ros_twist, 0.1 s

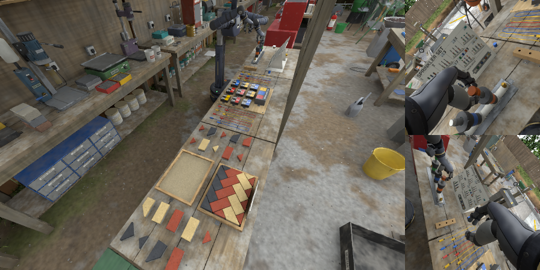R 372 -480 425, 0 0 -100, 73 69 0, 22, tips 15 29 124, 23 66 125, 6 65 125, -10 40 66, -22 39 60. L 437 -112 220, -2 -2 -100, -94 35 1, 18, tips 14 -31 124, 24 -64 125, 6 -64 125, -10 -43 55, -22 -42 51. Base. Camera 864 -2421 959, -34 60 -72, 89 45 -5

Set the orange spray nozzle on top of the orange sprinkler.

right_twist: {linear: {x: 0.000, y: 0.000, z: 0.000}, angular: {x: 0.00, y: 0.00, z: 0.00}}
right_gripper: {position: 0.022}
right_thumb: {thumb_x: 0.000, thumb_y: 0.000, thumb_z: 0.000}
right_index: {index_x: 0.000, index_y: 0.000, index_z: 0.000}
right_middle: {middle_x: 0.000, middle_y: 0.000, middle_z: 0.000}
right_ring: {ring_x: 0.000, ring_y: 0.000, ring_z: 0.000}
right_little: {little_x: 0.000, little_y: 0.000, little_z: 0.000}
left_twist: {linear: {x: -0.001, y: 0.005, z: -0.030}, angular: {x: 0.00, y: 0.00, z: 0.00}}
left_gripper: {position: 0.004}
left_thumb: {thumb_x: 0.000, thumb_y: 0.000, thumb_z: 0.000}
left_index: {index_x: 0.000, index_y: 0.000, index_z: 0.000}
left_middle: {middle_x: 0.000, middle_y: 0.000, middle_z: 0.000}
left_ring: {ring_x: 0.000, ring_y: 0.000, ring_z: 0.000}
left_little: {little_x: 0.000, little_y: 0.000, little_z: 0.000}
cmd_vel: {linear: {x: 0.000, y: 0.000}, angular: {z: 0.00}}
